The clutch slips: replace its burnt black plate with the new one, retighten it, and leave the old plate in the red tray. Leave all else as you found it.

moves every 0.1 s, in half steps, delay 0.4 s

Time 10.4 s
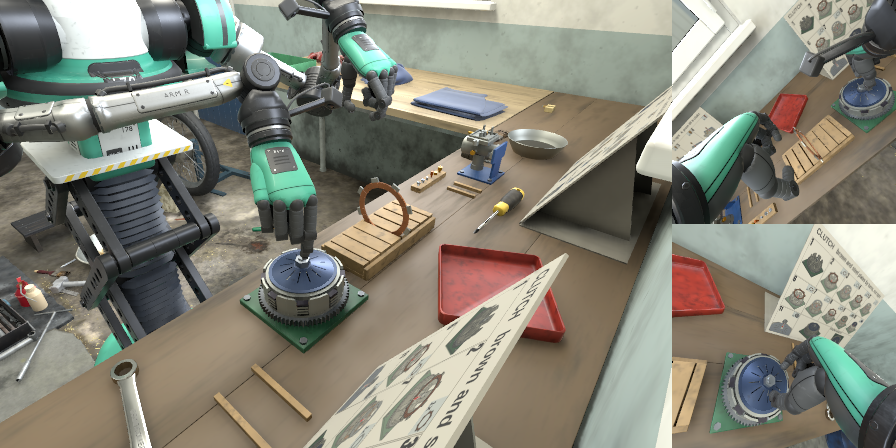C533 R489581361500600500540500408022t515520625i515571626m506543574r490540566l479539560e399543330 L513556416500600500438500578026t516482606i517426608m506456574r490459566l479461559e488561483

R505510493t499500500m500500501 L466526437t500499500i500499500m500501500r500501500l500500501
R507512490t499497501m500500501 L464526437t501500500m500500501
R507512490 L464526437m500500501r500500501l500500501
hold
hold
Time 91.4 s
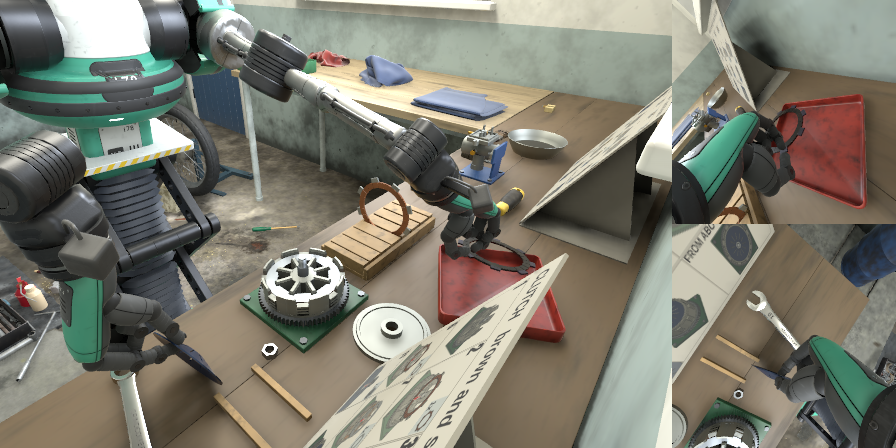C533 R457588322549574545451567444000t516542623i517554624m507545563r490543556l478542551e357542313 L552595367506600500409505460000t519463604i520446604m507455563r490457556l478458551e471537409

L517480385496516498500t499498502i500502502
R512508498 L552544475507494503500t499496500
L550598556520474513500t500497498i500503498m499500500l501500500e546528550
L565582587524466515500t501495497i501506497m500500497r500500498l500500497e557524570
L553506479507494505500t501493496i502509495r500500497l501500497e557504559
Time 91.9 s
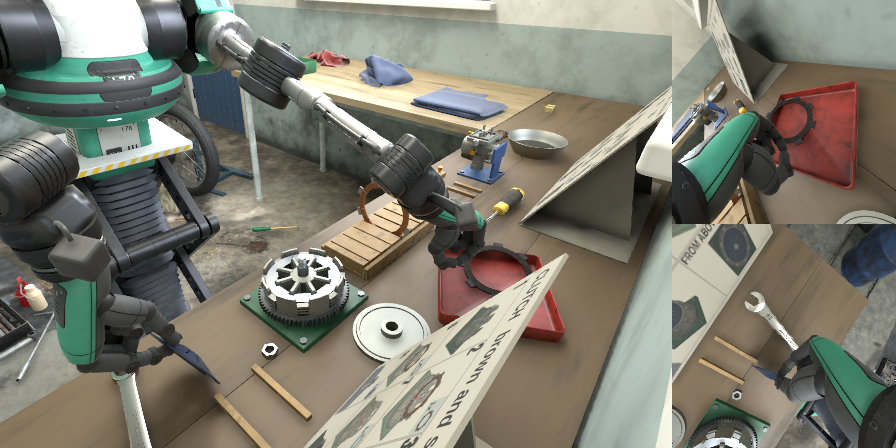C533 R456589321550574545451567444000t516542623i517554624m507545563r490543556l478542551e357542313 L550603372504600504412505453000t518461607i519447608m507456573r490460565l479461559e471540410

L522498394494516499500m500500497e548512555
L513498403i501507496m500500497r500500497l501499497e565526578
L531508452506498502500m500500497r500500497e558512562
L521536492512486512500m500500497l500500498e556522568
L519538495m500500497r500500497l500500498e559522566
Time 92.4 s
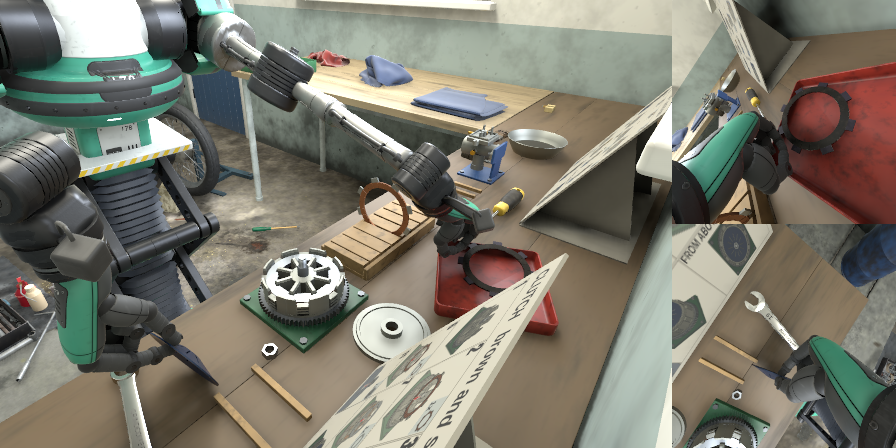C533 R456589322550574545451567444000t516542623i517554624m507545563r490543556l478542551e357542313 L553602377503600507412505452000t518459606i519449607m507456571r490460563l479461557e473541412

Rt500508497i501494498 L527528488m500500497l500500498e557516566
L524524480m500500497r500499497l500499498e554516567
L525520476509488508500m500500497l500499498e559514565
L525524476r500499498e559516565
L523542482m500499498r500499499l500499499e559524566
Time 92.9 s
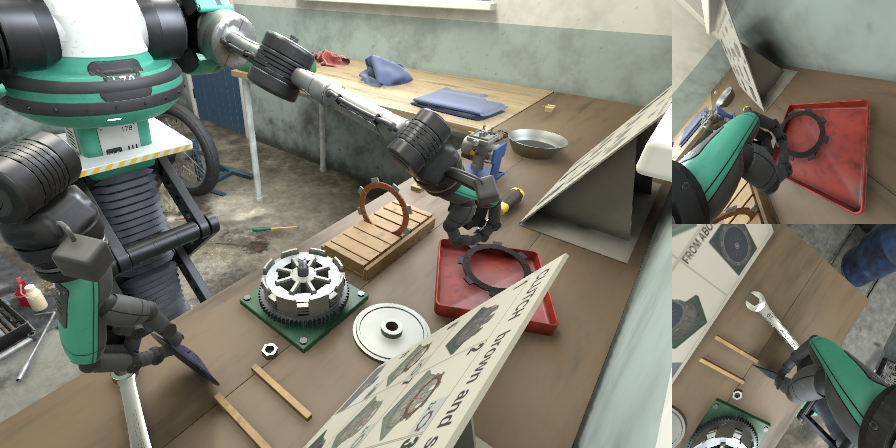C533 R456589322550574545451567444000t516542623i517554624m507545563r490543556l478542551e357542313 L555592374505600506412507453000t518459606i522450607m506456567r490460559l479460553e475537412

Ll500499499e559530566
Lr499499499
L520558478r499499499
hold
L525554478511490511500
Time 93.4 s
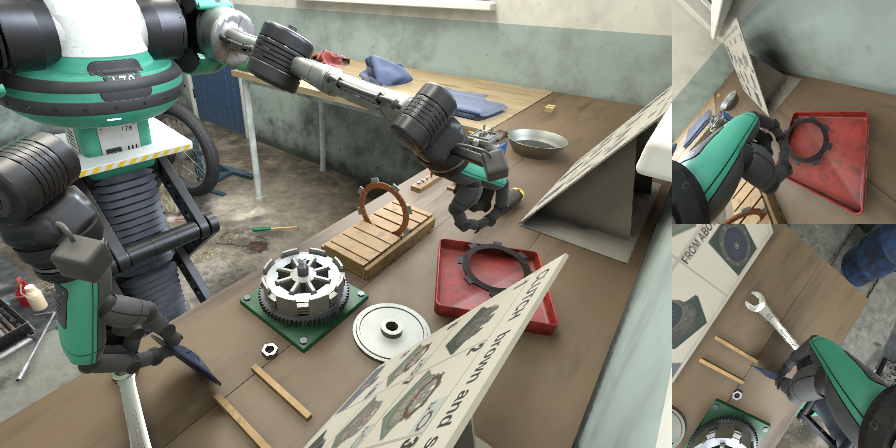C533 R456589321550574545451567444000t515542623i517554624m507545563r490543556l478542551e357542313 L556585373506600505412507454000t518459606i522450607m506455563r490458557l478458551e475534412

L527552477509490510500r500499500
L526552474
L524556480
L522556479511488511500
hold
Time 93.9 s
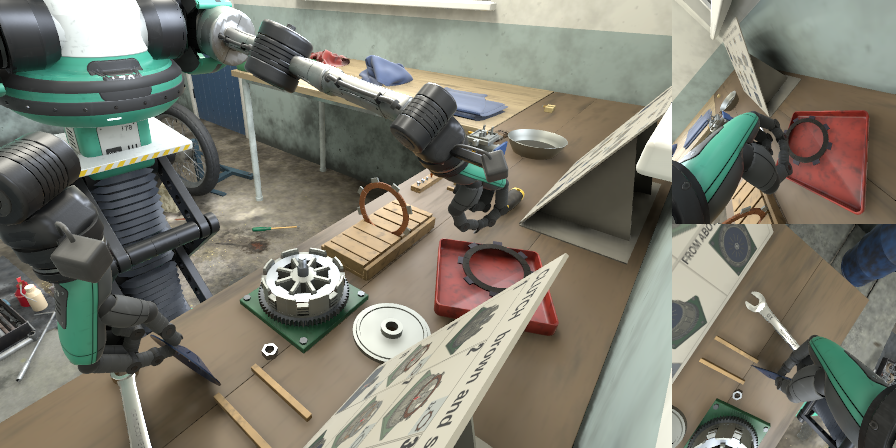C533 R456589321550574545451567444000t515542623i517554624m507545563r490543556l478542551e357542313 L556585373506600505411507454000t518459606i522450607m506455563r490457556l478458551e474533411

hold
L525556478
L531556474509492510500
L523480381491526507500
L527388300480556487500
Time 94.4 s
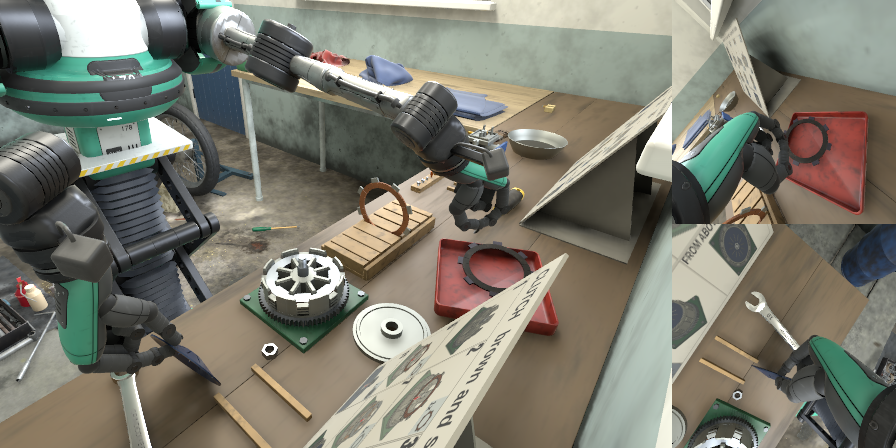C533 R456589321550574545451567444000t515542623i517554624m507545563r490543556l478542551e357542313 L556585373506600505411507454000t518459606i522450607m506455563r490457556l478458551e474533411

L548498373491536490500
L545528369492542492500
L528480314481564488500
L585566445496530498500
L671696669523478518500e656608680
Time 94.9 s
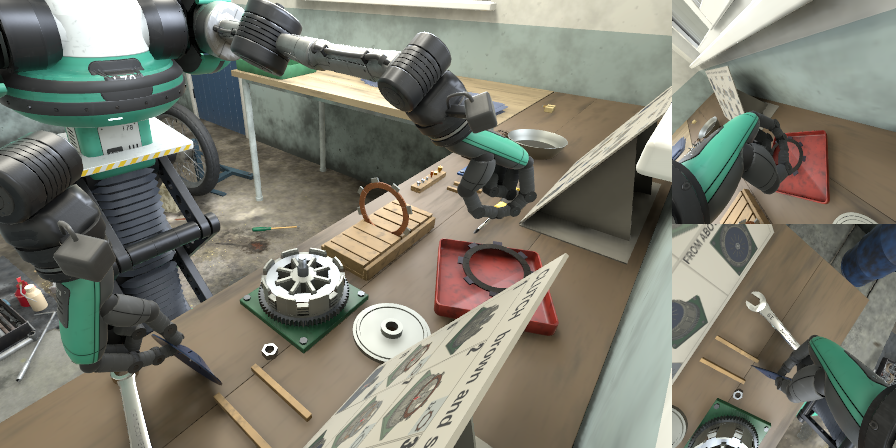C533 R455589321550574545451567444000t515542623i517554624m507545563r490543556l478542551e357542313 L554574356512599494403510478000t518459606i522450607m506455563r490457556l478458551e468527406

L644684688529484523500e656612719
L543604582520520515500e613586714
L495530507505542498500e582558705
L479512493498550490500e561544702
Rt502507498 L470506494497550488500e543530695
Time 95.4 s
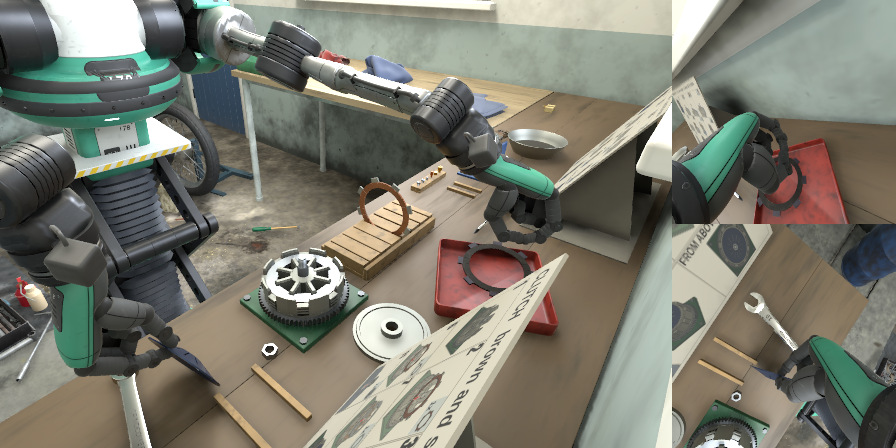C533 R455589321550574545451567444000t515542623i517554624m507545563r490543556l478542551e357542313 L571588367511599492401511498000t518459606i522450607m506455563r490457556l478458551e479534416

L470506500496546489500e530518685
L466506498497542492500
L466506498499534493500
L467504495498528495500
L475508492499520497500
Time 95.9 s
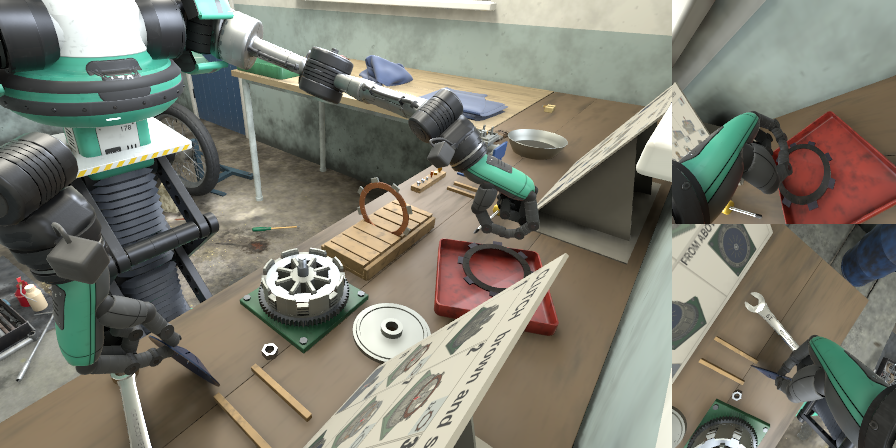C533 R456589321550574545451567444000t516542623i517554624m507545563r490543556l478542551e357542313 L567591375516598490411519541000t518459606i522450607m506455563r490457556l478458551e495547452

L489510489498512499500
hold
L502512486
hold
hold
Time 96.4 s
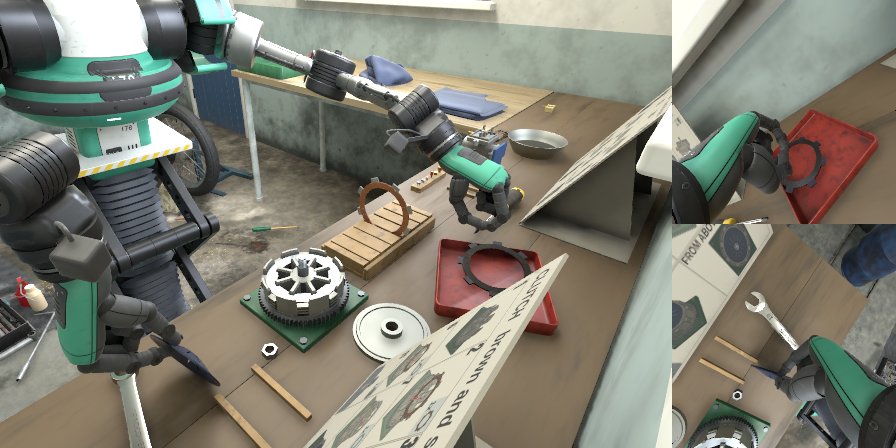C533 R456589321550574545451567444000t516542623i517554624m507545563r490543556l478542551e357542313 L560590378520597486422524558000t518459606i522450607m506455563r490457556l478458551e496549463

hold
hold
L502514486
L503514488
hold
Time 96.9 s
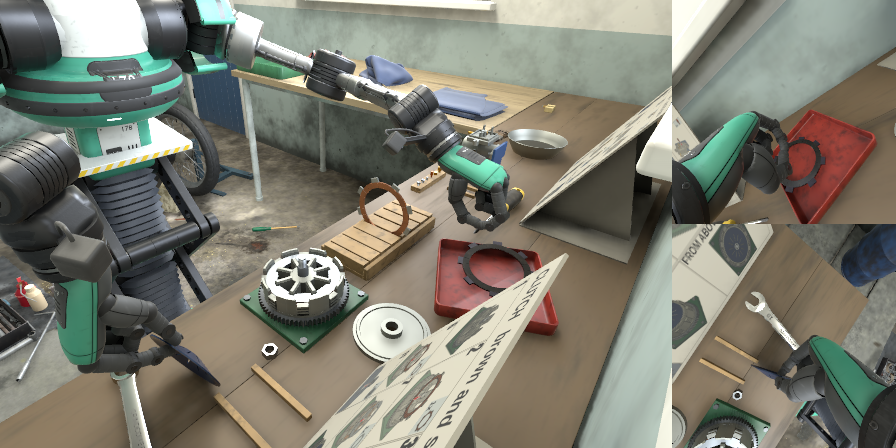C533 R456589321550574545451567444000t516542623i517554624m507545563r490543556l478542551e357542313 L560590378520597485423525558000t518459606i522450607m506455563r490457556l478458551e496549464

hold
hold
Lt501494499i499505499
Lt501505509i497493511m500501502r500500501
Lt499526518i497471519m500501506r500502503l500501501
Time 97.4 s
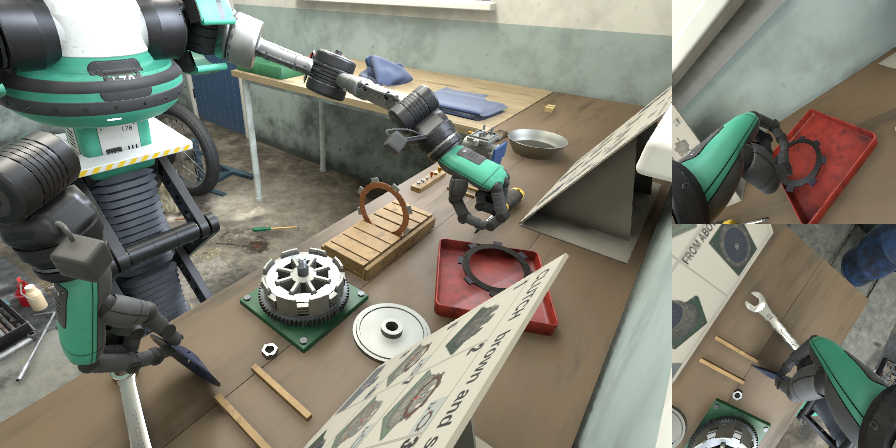C533 R456589321550574545451567444000t516542623i517554624m507545563r490543556l478542551e357542313 L560590378519597485423525558000t518459606i522450607m506455563r490457556l478458551e496549464

Lt497545516i498451515m500502508r500501503l501501504
Lt496544508i496454505m500501508r500501505l500501505
Lt499530500m500500506r500501504l501502507
Lt500514498
Lr500500502
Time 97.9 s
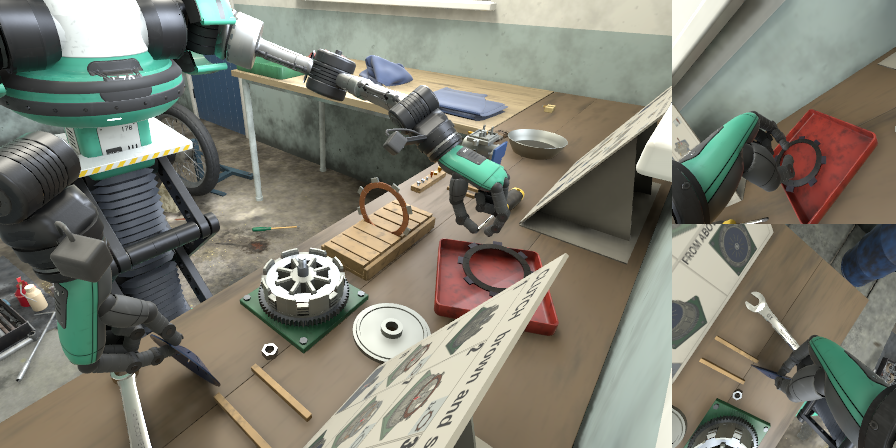C533 R456589321550574545451567444000t516542623i517554624m507545563r490543556l478542551e357542313 L560590378519597485423525558013t518473620i518432624m506456567r490458558l478459551e496549464

Li500497499r500500502
Lr500500502l500500501
Lr500500502
Lr500500502
hold
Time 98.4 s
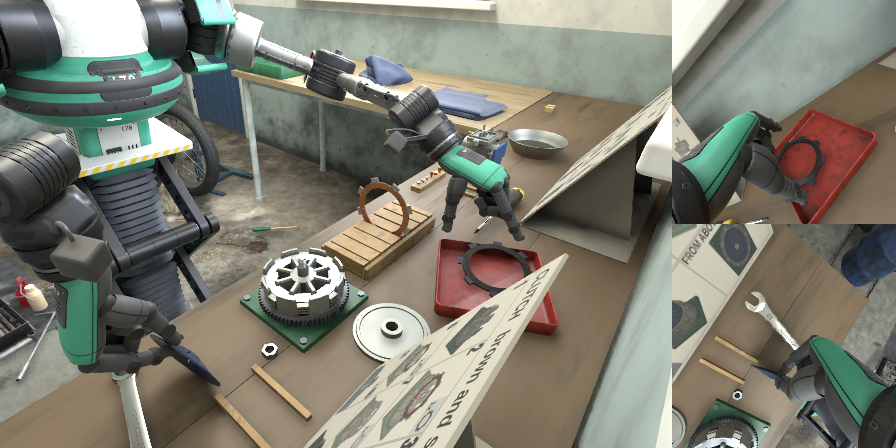C533 R456589321550574545451567444000t516542623i517554624m507545563r490543556l478542551e357542313 L560590378519597485423525558070t515512623i515397625m506457574r490459563l479461559e496549464

L503514484t500490501i500504501r500501501
L506520481500500504500
L511528479502498505500t500491501i500504501
L514530478504498506500t500493501i500507501
L512530477502498505500t500493500i500507500
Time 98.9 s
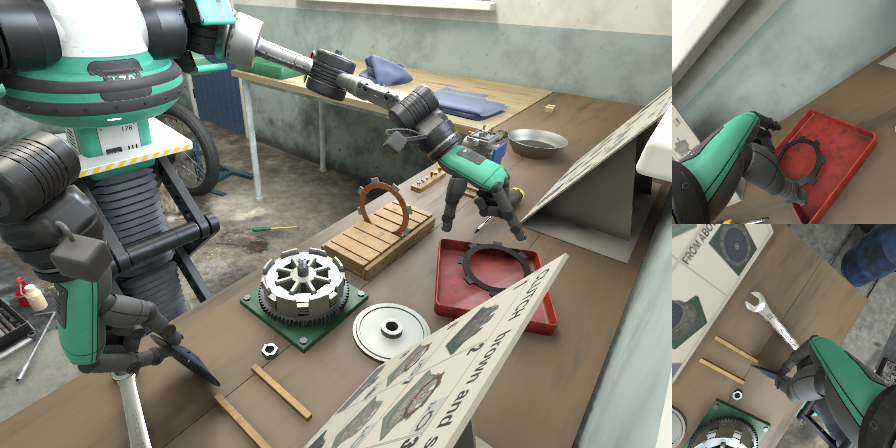C533 R456589321550574545451567444000t516542623i517554624m507545563r490543556l478542551e357542313 L560590378519597485423525558071t515512623i515394624m506457574r490459566l478461560e496549464

L512528477502498505500i500506500
L513530480502498505500t500496500i500505500
L514530478502498505500t500494500i500506500
L512530477502498505500i500506500
L510528476502498505500i500505500
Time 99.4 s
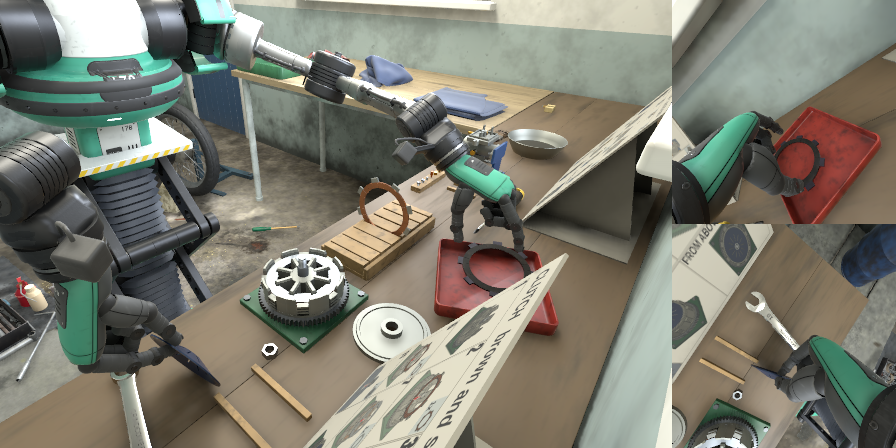C533 R456589321550574545451567444000t516542623i517554624m507545563r490543556l478542551e357542313 L563594376517598488421521557051t515497624i515405625m506457574r490460566l478461560e495549459

L512532477502498505500t500496500i500506500
L509536478t500496500i500506500
L506540481t500496500i500505500
L504542485499500502500t500497500i500505500
L503542484t500497500i500505500
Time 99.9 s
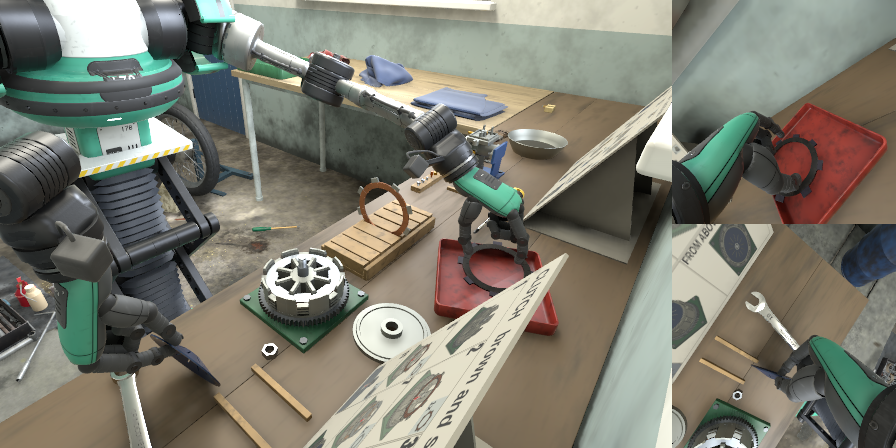C533 R456589321550574545451567444000t516542623i517554624m507545563r490543556l478542551e357542313 L565599374513599491418516555040t515490624i515414625m506457574r490460566l478461560e494549451

L500538480t500497500i500505500
L497536477t500497500i500505500
L494536473t502497500i500505500
L492536468t504497501i500504500
L491534466t504497501i499504500
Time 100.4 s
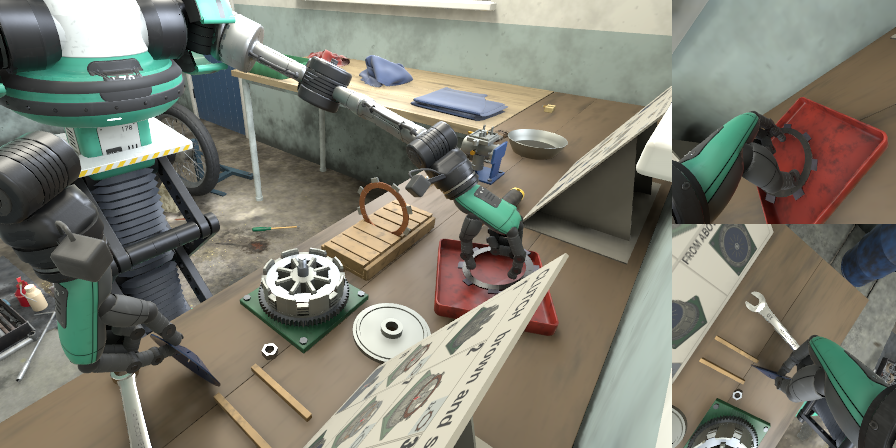C533 R456589322550574545451567444000t516542623i517554624m507545563r490543556l478542551e357542313 L565605372513599491418516555030t513485624i516422625m506457574r490460566l478461560e493551449

L491532466t505496501i500504500
L491532466t505496501i500504500
L491532466t505496500i500505500
L490530463t504496500i500504500
L491528466498500504500t503496500i500505500
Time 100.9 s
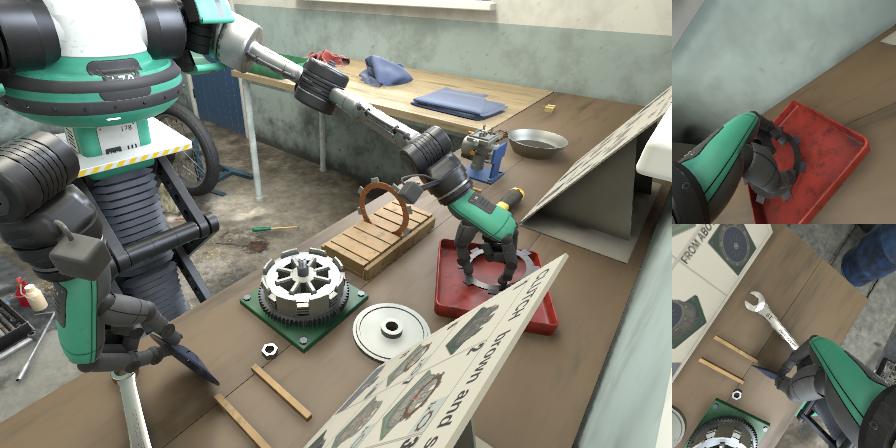C533 R456589322550574545451567444000t516542623i517554624m507545563r490543556l478542551e357542313 L562605369513599492418515555024t510482624i515428625m506457574r490460566l478461560e492552446

L495522472t502502501i500505500
L496512479i500505500
L495496487497502501500i500505500e529494610
L493474495t501502500i501505500
L489456500498502504500i500505500
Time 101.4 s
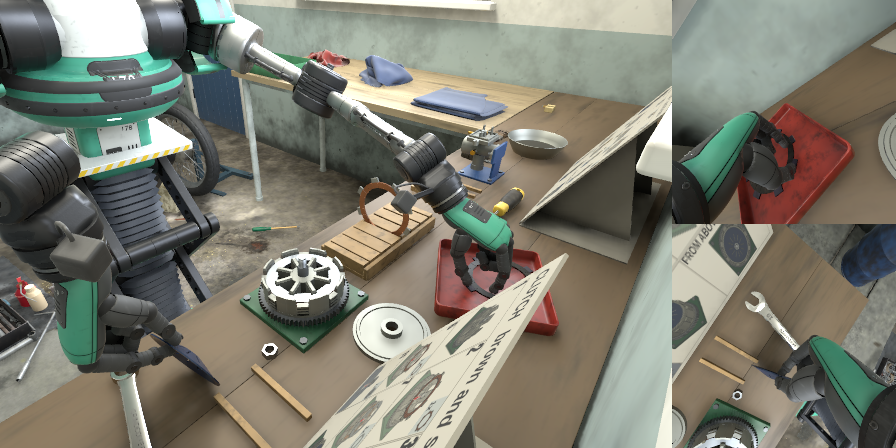C533 R456589321550574545451567444000t516542623i517554624m507545563r490543556l478542551e357542313 L559607366513599492418515555014t513474624i515434625m506457574r490460566l478461560e490553444

L487446501i500505500
L488450502i500505500
L489464495i501505500
L495488487t500498500i501505500
Lt500493499i501505498m500500499r500500499l501500499
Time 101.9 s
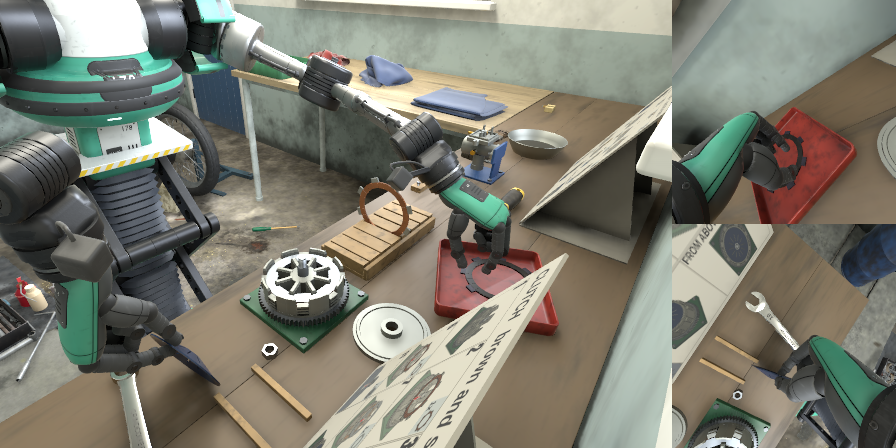C533 R456589321550574545451567444000t516542623i517554624m507545563r490543556l478542551e357542313 L558598369513599491418516555014t515478624i516442626m506457574r490460566l478461560e493550449

L499512478498504504500t500497500i500501500m499500500r500499500l501500500
Lt500494500i500501500r500499500
Lt500496501m500500501
Lt500494500
L495512476t500494500
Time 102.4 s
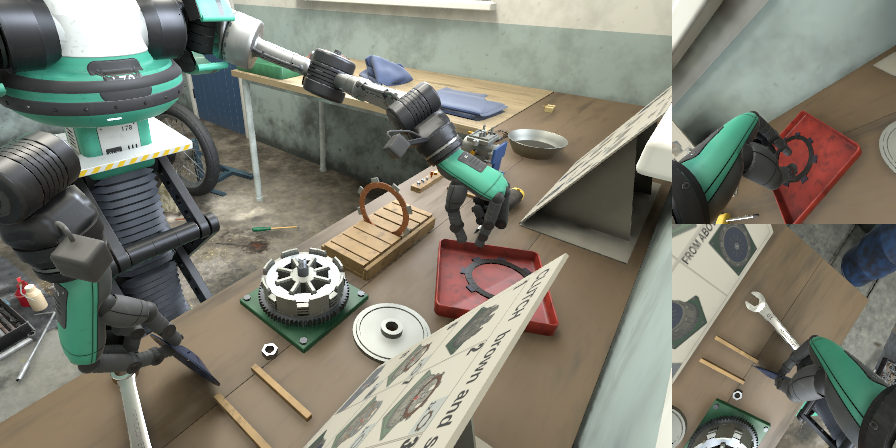C533 R456589321550574545451567444000t516542623i517554624m507545563r490543556l478542551e357542313 L557590372513599492418516555006t515475624i517450625m506457574r490460566l479461559e495548454

L493498482498500506500t500499500i498487500r500501500
L491476492497498512500t500505500i498480501
L488452503493496521500i498483500
L485436515490494528500t500505500i500493500
L485438530488488538500i500499499
